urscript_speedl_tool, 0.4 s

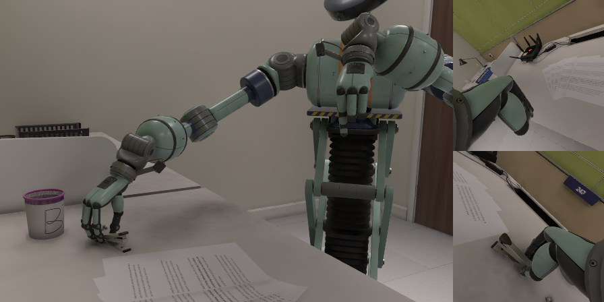R -275 387 1007, -3 100 -4, -66 -5 -75, 15, tips 15 29 124, 21 59 126, 4 59 125, -12 53 122. L 236 126 912, 0 100 0, 29 0 96, 0, tips 23 -45 81, 17 -50 125, 6 -44 75, -10 -40 66. Camera 403, 0 18 98, 100 -1 0

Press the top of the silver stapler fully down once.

speedl(in_tool([0.034, -0.076, -0.050, -0.01, 0.01, -0.17]), a=5) # right
rq_move(253) # right
set_thumb([0.000, 0.015, -0.004]) # right
set_index([0.000, -0.008, -0.004]) # right
set_middle([0.000, -0.005, 0.000]) # right
set_ring([0.000, 0.000, 0.000]) # right
speedl(in_tool([0.101, 0.045, 0.060, 0.12, 0.07, 0.42]), a=5) # left
rq_move(255) # left
set_thumb([0.000, 0.000, 0.000]) # left
set_index([0.000, 0.000, 0.000]) # left
set_middle([0.000, 0.000, 0.000]) # left
set_ring([0.000, 0.000, 0.000]) # left
